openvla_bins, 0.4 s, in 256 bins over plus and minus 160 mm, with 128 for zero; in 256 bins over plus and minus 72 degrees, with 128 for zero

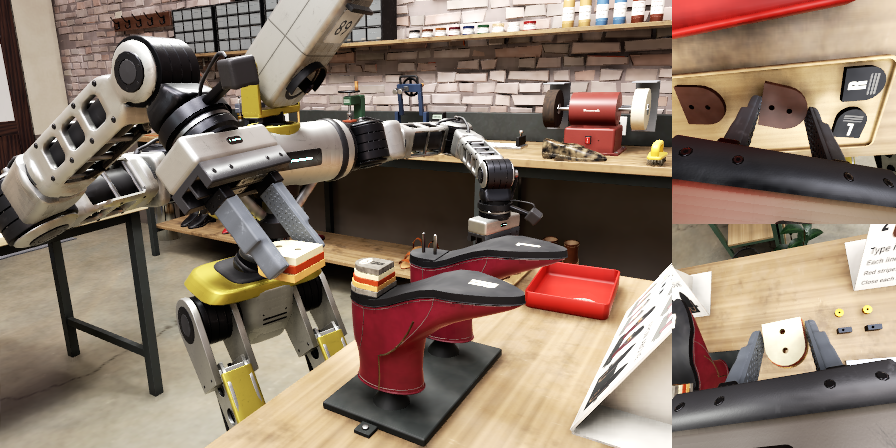R -39 24 489, 61 79 -13, -50 24 -83, 48. L 333 99 1198, 4 96 27, -81 18 -56, 51. Base. Camera 462, -4 -96 -26

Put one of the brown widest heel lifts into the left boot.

128 128 128 128 128 128 81 96 98 76 128 146 133 88 128 128 128
